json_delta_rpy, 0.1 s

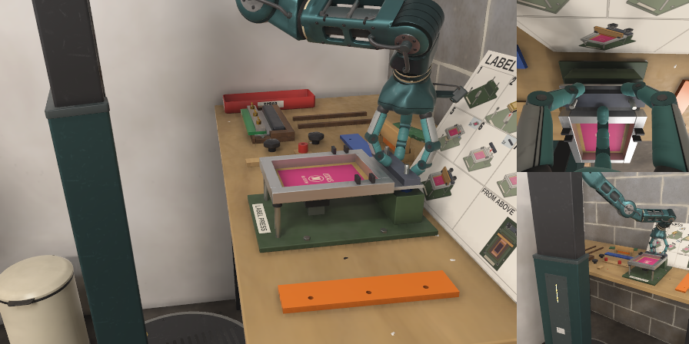R 397 -363 100, -8 2 -100, -68 -74 4, 49, tips 0 -40 153, 35 20 152, -15 9 148. Base. Camera -85 -1005 412, 30 87 -39, 94 -34 -4

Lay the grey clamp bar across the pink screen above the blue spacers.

{"arm": {"position": {"x": 3.2, "y": -1.0, "z": 1.3}, "grip": 0.28, "thumb": {"thumb_x": 0.0, "thumb_y": 4.4, "thumb_z": -1.0}, "index": {"index_x": -6.1, "index_y": -4.1, "index_z": -1.6}, "middle": {"middle_x": 5.4, "middle_y": -2.7, "middle_z": -1.6}}}
